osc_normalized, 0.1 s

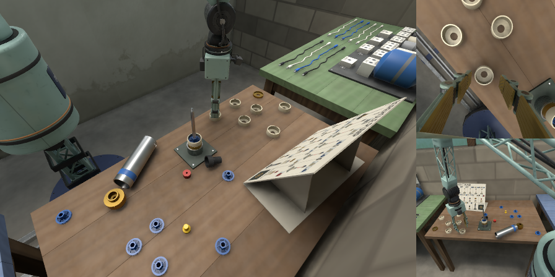R 590 -424 66, -1 0 -100, -71 -70 1, 69. Camera 136 -888 584, 44 50 -74, 75 -67 0

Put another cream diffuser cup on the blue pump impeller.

[0.000, 0.000, 0.000, 0.000, 0.000, 0.000, 0.21]
